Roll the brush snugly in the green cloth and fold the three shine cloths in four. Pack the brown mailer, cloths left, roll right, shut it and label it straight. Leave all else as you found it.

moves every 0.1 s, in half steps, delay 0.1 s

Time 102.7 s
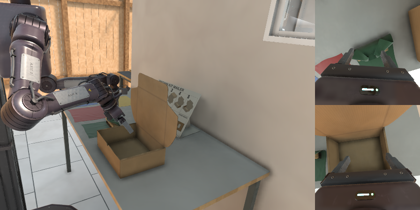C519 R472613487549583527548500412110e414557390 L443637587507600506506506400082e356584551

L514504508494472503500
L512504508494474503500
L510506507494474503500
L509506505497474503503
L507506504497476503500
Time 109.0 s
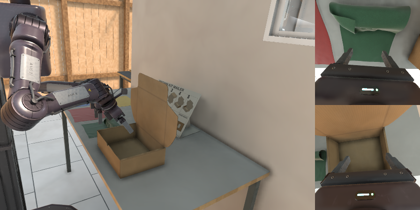C519 R472613487549583527548500412110e414557390 L416646572500600500544500410088e334585542

L507490507500520500497
L507490507500520500500
L507488507499522499500
L507488507500524497500
L509488505501526499500
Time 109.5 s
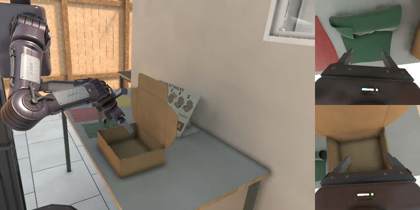C519 R472613487549583527548500412110e414557390 L419644573500600499526499403085e335586543

L510490507500526500500
L510490510500526500496
L509492508500528500500
L510492507500530500500
L510494507500530500500
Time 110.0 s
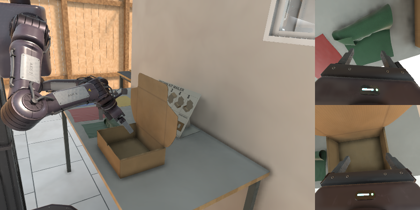C519 R472613487549583527548500412110e414557390 L422641575500600500500500400081e338586545

L512496508500530500500
L512496508500530500500
L512496508499530499497
L512500508499530499500
L512500508501530499500
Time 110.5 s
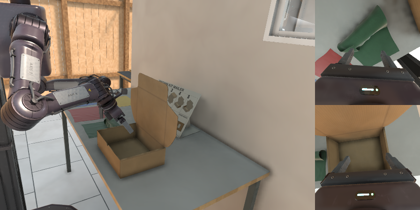C519 R472613487549583527548500412110e414557390 L426640577500600499471499404081e342586545

L512498508501530499500
L512498508500530500500
L510500507500530500500
L510502507500530500500
L510500507500528500500
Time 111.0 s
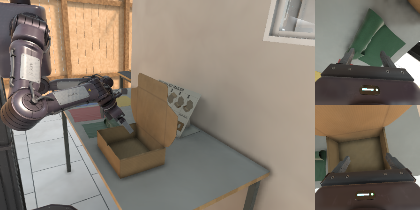C519 R472613487549583527548500412110e414557390 L430641579500600500445500417078e346586546

L510500507500528500500
L509500508501526499500
L507502507501524499500
L507502507500524500500
L507502507499524499497
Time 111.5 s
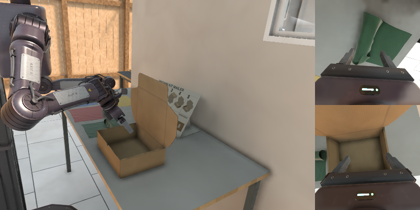C519 R472613487549583527548500412110e414557390 L433641581500600500425500434078e349585548

L506502505499522499500
L507502504500520500500
L506502505500518500500
L504502504500516500500
hold
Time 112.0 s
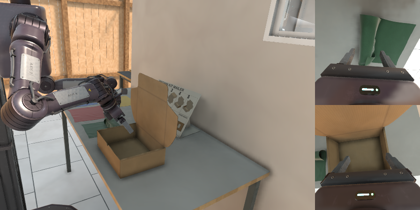C519 R472613487549583527548500412110e414557390 L435642582500600500414500450075e351585548

hold
hold
hold
hold
L503500511
L508500521
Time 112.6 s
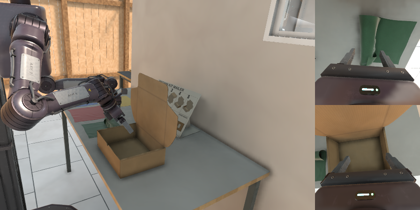C519 R472613487549583527548500412110e414557390 L436642583500600500413500451075e352585549

L508500527
L509500528
L509500528500502500500
L509500528
L508502527
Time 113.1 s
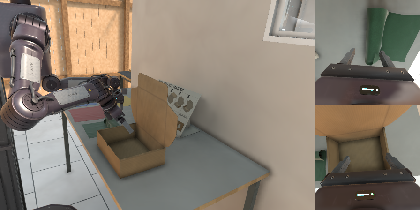C519 R472613487549583527548500412110e414557390 L439643591500600500412500452075e357583552

L507504528
L507508528
L508512527
L507522525
L502528524
